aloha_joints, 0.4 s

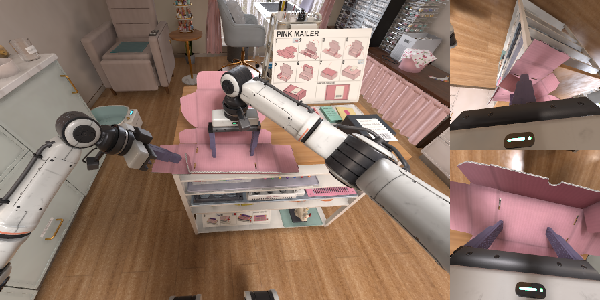R joints 67 6 -60 62 56 -101 46, 557 -54 715, 1 0 -100, -1 100 0, 120. L joints 30 35 -25 109 61 -81 -19, 512 130 748, 34 -52 -78, 84 54 0, 0. Torso joints 215. Base. Head -3 48. Camera 147 -4 1183, 67 -4 -74, -5 -100 0
[0.526, 0.607, -0.442, 1.901, 1.071, -1.421, -0.332, 0.00, 1.162, 0.105, -1.041, 1.083, 0.972, -1.759, 0.799, 0.94, 0.215, 0.000, 0.000, 0.000, -0.053, 0.838]

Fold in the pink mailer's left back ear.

[0.707, 0.570, -0.448, 1.446, 1.250, -1.419, -0.780, 0.00, 1.150, 0.108, -1.046, 1.078, 0.970, -1.746, 0.790, 0.94, 0.215, 0.000, 0.000, 0.000, -0.052, 0.838]
